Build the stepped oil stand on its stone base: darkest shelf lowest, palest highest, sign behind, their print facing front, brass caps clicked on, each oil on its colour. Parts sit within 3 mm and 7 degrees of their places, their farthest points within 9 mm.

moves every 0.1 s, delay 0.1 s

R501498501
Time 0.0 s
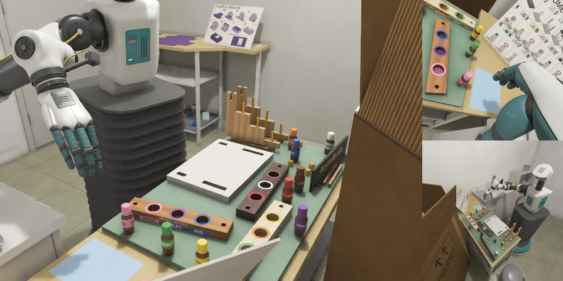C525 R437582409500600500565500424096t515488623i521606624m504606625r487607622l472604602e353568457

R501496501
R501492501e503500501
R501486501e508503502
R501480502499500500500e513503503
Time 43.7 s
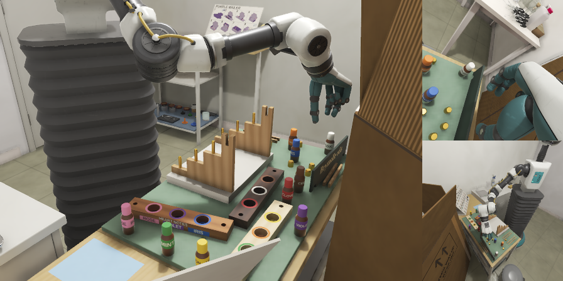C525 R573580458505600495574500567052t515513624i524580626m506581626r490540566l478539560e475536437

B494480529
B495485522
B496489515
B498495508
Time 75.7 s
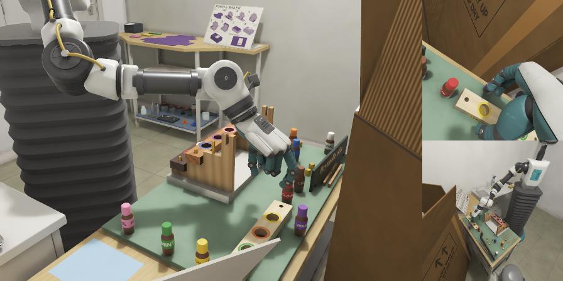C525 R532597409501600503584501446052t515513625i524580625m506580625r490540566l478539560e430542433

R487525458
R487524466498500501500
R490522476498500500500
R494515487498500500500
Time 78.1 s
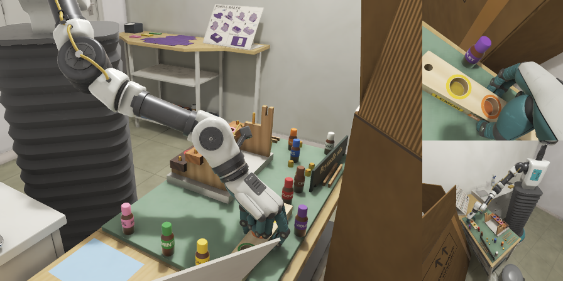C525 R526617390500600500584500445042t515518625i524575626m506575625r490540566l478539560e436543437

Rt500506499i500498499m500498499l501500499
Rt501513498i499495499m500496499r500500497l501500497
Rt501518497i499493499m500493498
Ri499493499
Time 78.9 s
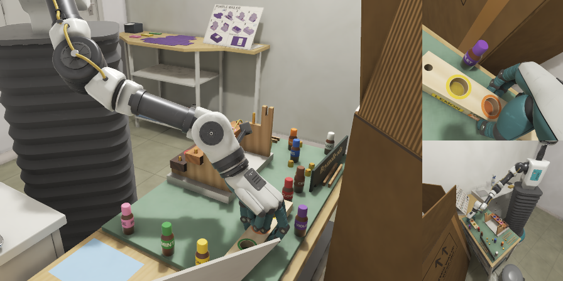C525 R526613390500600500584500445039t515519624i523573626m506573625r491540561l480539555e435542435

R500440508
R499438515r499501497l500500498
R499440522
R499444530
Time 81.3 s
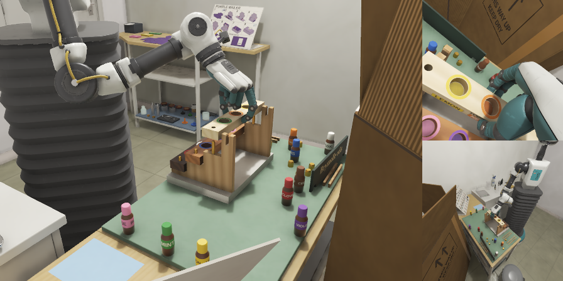C525 R518579457501600500584499445039t515519624i523573626m506573626r490543556l478541551e422560460

R499505500
R499504501
R500504501
R500505501
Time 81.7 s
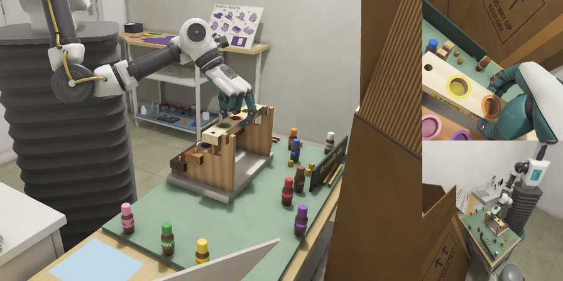C525 R518583457502600500584498445039t515519624i523573626m506573626r490543556l478541551e420560460

R500506501
R499504501
hold
hold
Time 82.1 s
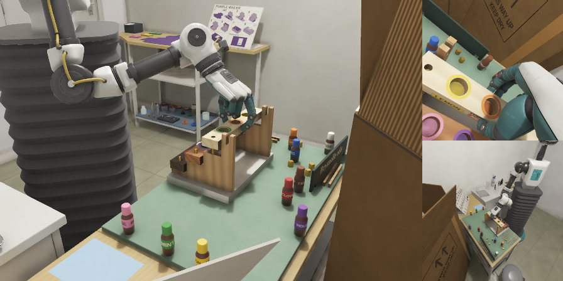C525 R517585457502600500584499445039t515519624i523573626m506573626r490543556l478541551e419560461

hold
R500503501
R500508501
R500510501
R500508501
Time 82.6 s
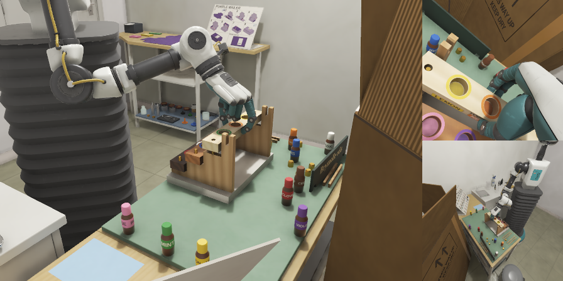C525 R518587457502600500584499445039t515519624i523573626m506573626r490543556l478541551e419561461

R500506501
R499504501
hold
hold
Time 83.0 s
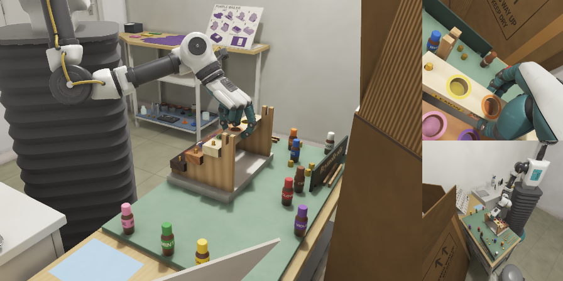C525 R518590457502600500584498445039t515519624i523573626m506573626r490543556l478541551e418561462

R500499501t501512498i500494499m499494498
Rt500504500i500498500m500498500
Rt500499500i500501500m500501500
Rt500497500i500503500m500503500
Rt500495500i500505500m500505500
Rt500494500i500507500m500507500r500500503l500500503
R499499501t500497500i500505500m500505500r500499504l500499503
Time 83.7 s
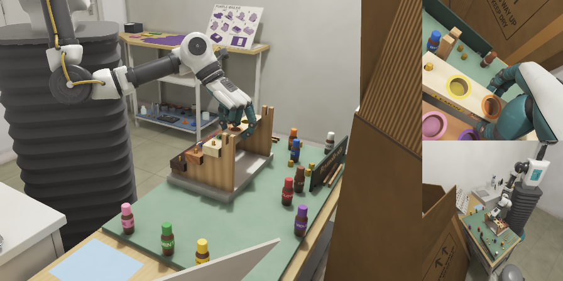C525 R518590457502600500584498445047t515515625i524577626m506577626r490543556l478541551e418561462

Rm500502500r500498507l501498506
R499497501t500508500i500493500m500493500r500498508l501498507
R500487501t500513500i500488500m500487500
R500476501t500513500i500487500m500487500
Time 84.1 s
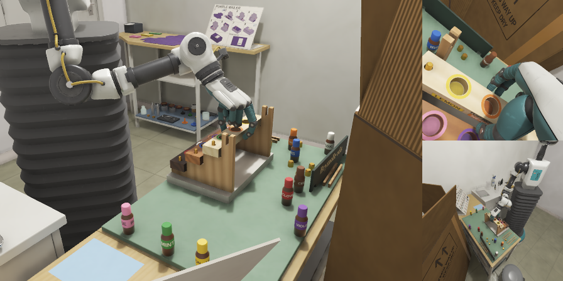C525 R517590457502600500584498445047t515516625i524578626m506577626r490540564l479539558e418561462

R500470501t500504500i500496500m500498500
R500471501t500507498i499497499m500498498r500500499l500500499
R500480501t501514497i499495498m500495497r500500497l500500497
Rt501518496i499492498m500492497l501500497
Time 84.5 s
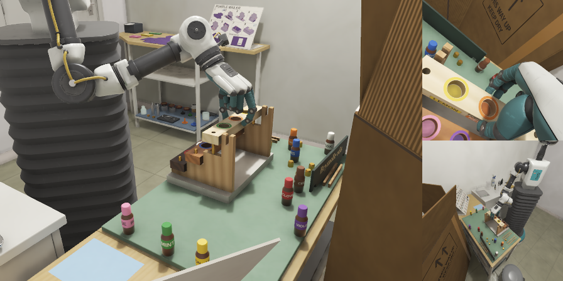C525 R518580457502600500584498445041t515518625i524573626m506574626r490540566l479539559e421560460

Ri499491498r500500497
Rt501518496i499490498m500491497r500500497l501501497
hold
Rr500500497
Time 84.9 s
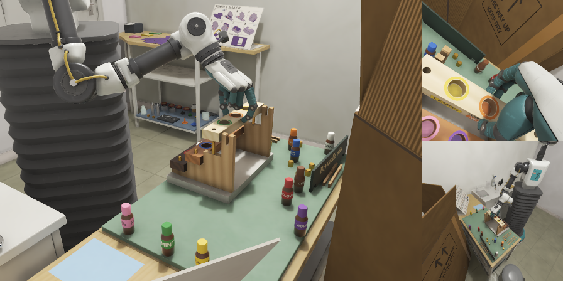C525 R518579457502600500584498445039t515519624i524573626m507573625r491540562l479539556e421560460

Rr500500497l500500498
B506498500
Rt502517497r499501497l500500498 B516495500
B527492500
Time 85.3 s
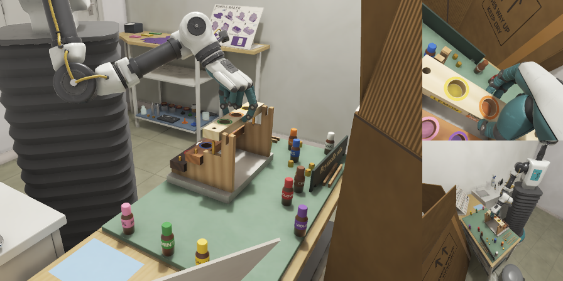C525 R518578457502600500584498445039t515519624i524573626m507573625r491540559l479540553e422560459

B536490500
Ri500498499m499499500r500501499l500501499 B543488499
Rt502525496i500497499m500499500 B544487499
R504502500t504522497m500497500r500501499l500501499 B542488500
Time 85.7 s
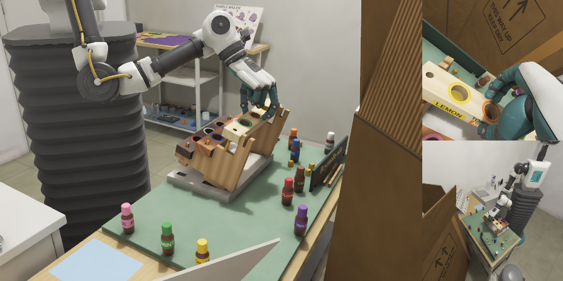C525 R534578456502600500584499445036t512515624i523565624m506568624r490541557l479540552e437559459

Rt506519497m500493498r500501499l500501499 B535490500
Rt508516498i499494499 B527493500
Rm499490496r500501499 B515496500
Rt504515497m499490496
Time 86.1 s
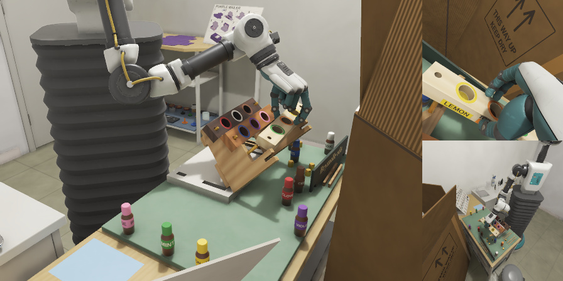C525 R550580454501600500584499445035t514520624i523569625m506571626r490542556l478542551e452560457

Rt502515497
hold
hold
hold
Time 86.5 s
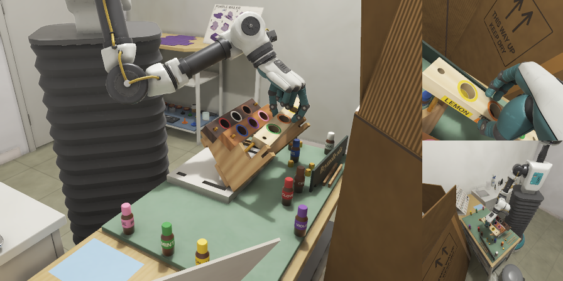C525 R548578455502600500584498445035t515519624i523569625m506571625r490543556l478542551e453560457

hold
hold
Rt501514497
hold
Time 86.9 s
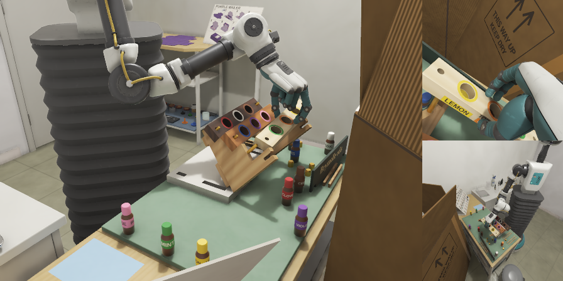C525 R550579454502600500584499445035t515519624i523569625m506571625r490543556l478542551e453560457

hold
hold
R510499502499500501500m500489495
R521501504498501501500
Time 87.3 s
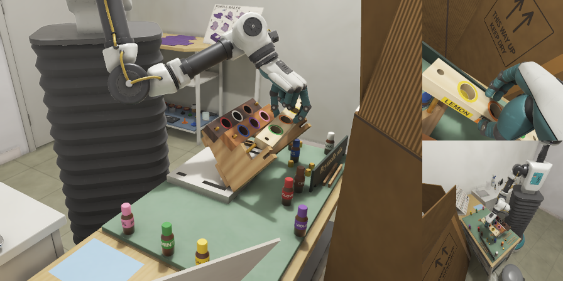C525 R549579455502600500584498445035t514519624i523568625m506571625r490543556l478542551e453560457

R534507506497501502500
R543515508495502503500
R548522508493502505500
R548526509492503506500
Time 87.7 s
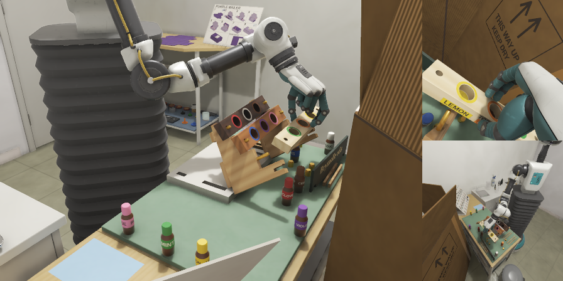C525 R563583456498600495583499444035t514519624i523568625m506570625r490543556l478542551e465559467

R543527508491503506500
R537527507491503506500
R526526506491503506500t502518497i500495499m500494498
R515524504493503505500
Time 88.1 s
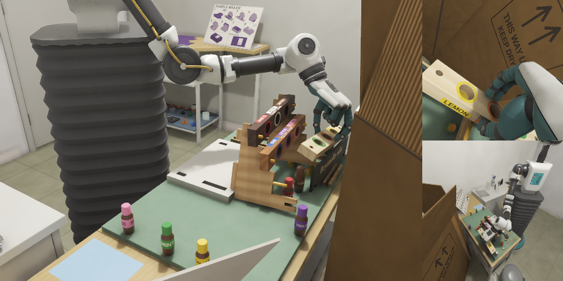C525 R579595458488598485580500441035t515519624i523568625m506570625r490543556l478542551e483553480

R506516502495502503500t502518496i500493498m500494498
R501507501t502514497i499489498m500497500
hold
Rt503510498
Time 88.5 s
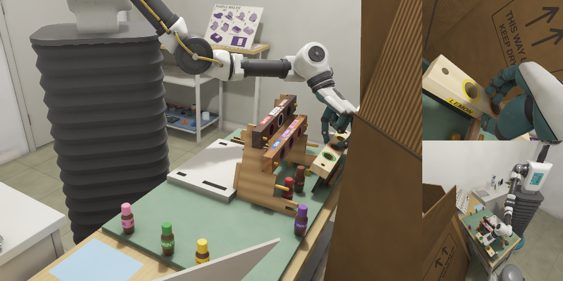C525 R583599458485597479579499439026t514527623i524573626m506563623r490543556l478542551e490547484

Rt503510498i498485497m500498500
hold
hold
R495504503
R494504503
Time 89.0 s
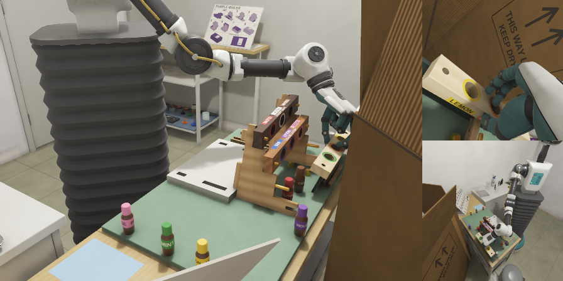C525 R583599458485597479579499439024t513528623i524574626m506561623r490543556l478542551e490547484

R493504504
R493504504
R494504504
Rt504511498i498484497m500499500
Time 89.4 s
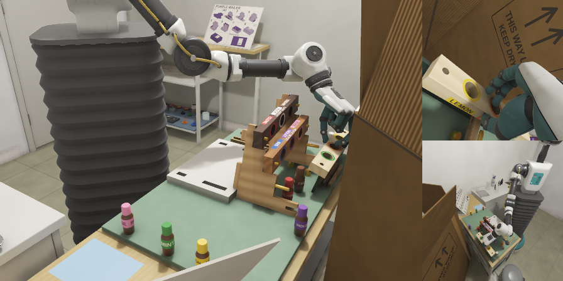C525 R582599459486597479579498439024t513528623i524574626m506561623r490543556l478542551e489548485

hold
hold
hold
R494505503
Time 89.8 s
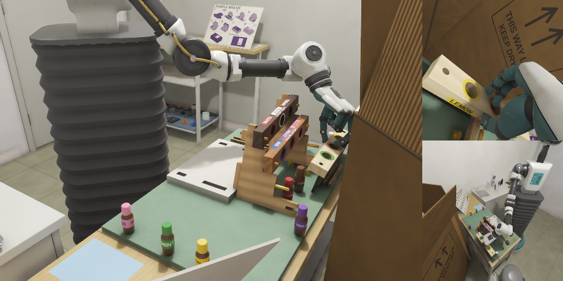C525 R582599459485597479579498439024t513528624i524574626m506560623r490543556l478542551e489548485

R492504504
R491504505t505512497i499483497m500499500
R490504505
R491505505
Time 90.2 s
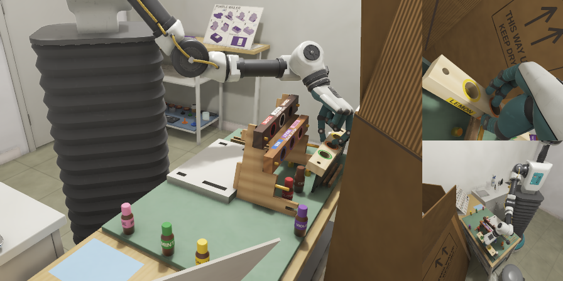C525 R581598460486597479579498439024t513528624i524574626m506560623r490543556l478542551e488549485

R492505504
hold
hold
hold
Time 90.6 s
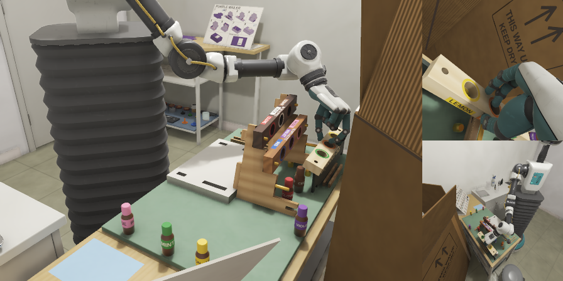C525 R579598461485597479579498439023t514528624i525573627m506559623r490543556l478542551e486550485

R495504502
R495502502
R495501502
R496499502
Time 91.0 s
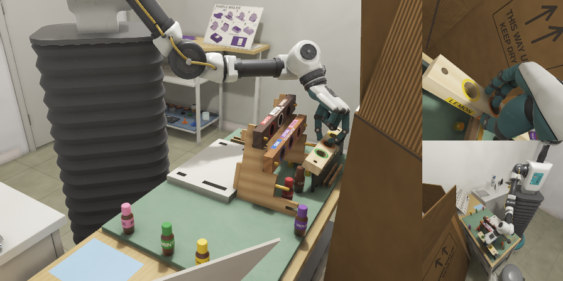C525 R578598461485597479579499439023t514528624i525573627m506559623r490543556l478542551e486551485

R496498502
R497496501t502514496
R497493501
R498491500t501513497i497484496
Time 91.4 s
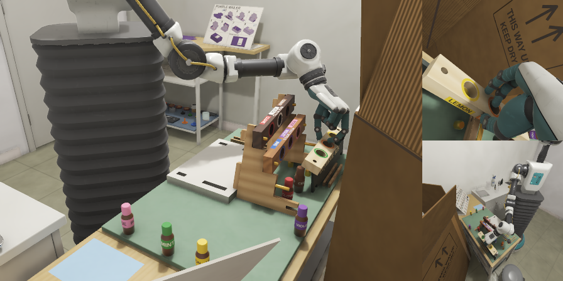C525 R578598462484597479579500439023t515528624i525573627m506559623r490543556l478542551e486551486

hold
Rt502512497m500501500
Ri498485497
Rt503513497
R499497501
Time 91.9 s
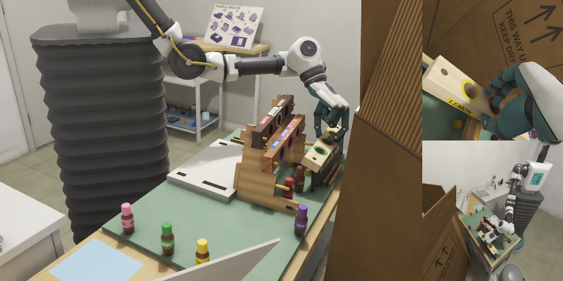C525 R578596461484597479579500439024t514528624i525573627m506559623r490543556l478542551e486551485

R499498501
R501499500
R501501499
R501501499
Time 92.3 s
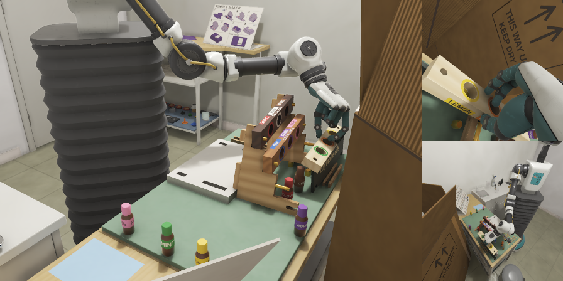C525 R578596461484597480579500439024t514528624i525573627m506560623r490543556l478542551e486551485

R499502500t503511497i498486497
R499501501
hold
R499499501t502512497
